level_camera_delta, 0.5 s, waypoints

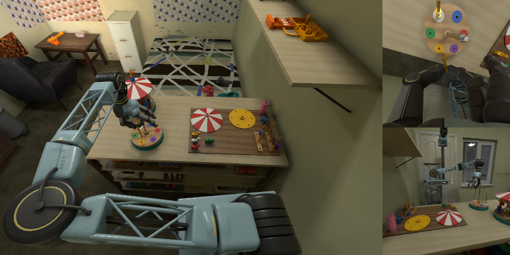R -286 676 539, 10 99 3, 96 -10 25, 3, tips 0 -15 175, 30 95 176, 0 11 178, -30 95 177. Camera 900, 0 79 61, 100 0 0

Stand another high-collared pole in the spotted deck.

R483527502500500501497t500507497i500500500m500488495r500500500
